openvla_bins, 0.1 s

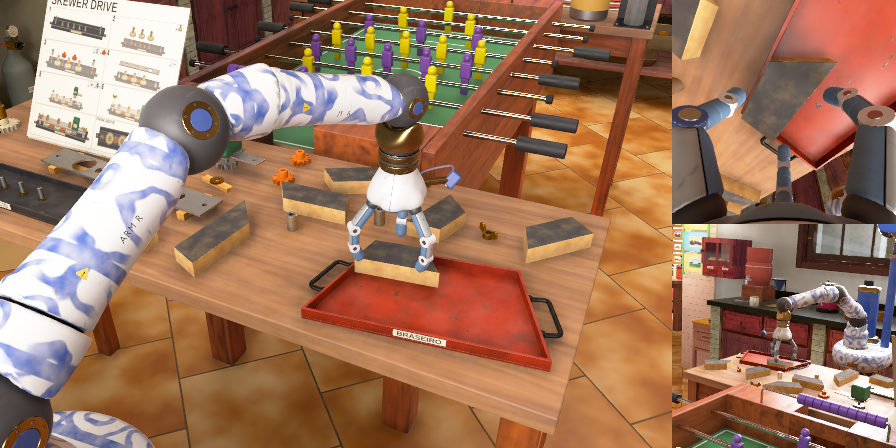R 93 38 1004, 1 84 55, -30 53 -80, 97, tips 0 -56 147, 49 29 147, -49 28 147. Base. Camera 627, -1 -84 -54

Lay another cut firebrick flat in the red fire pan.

115 123 129 128 112 118 172 128 128 128 128 128 128 128 128 128 128 128 128
